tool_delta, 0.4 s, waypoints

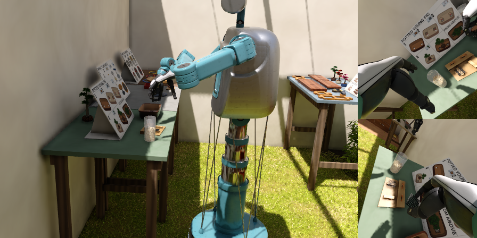R -112 517 2015, -1 100 -2, -66 -2 -75, 20, tips 16 22 125, 15 71 126, 6 43 73. L -62 434 1744, 0 100 0, 100 0 -5, 96, tips 15 12 123, 21 -106 124, 4 -106 125. Base. Camera 678, 1 30 95, 100 -4 0

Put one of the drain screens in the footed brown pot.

R428459488501499545498t500502500i500498500m500500500 B500500500
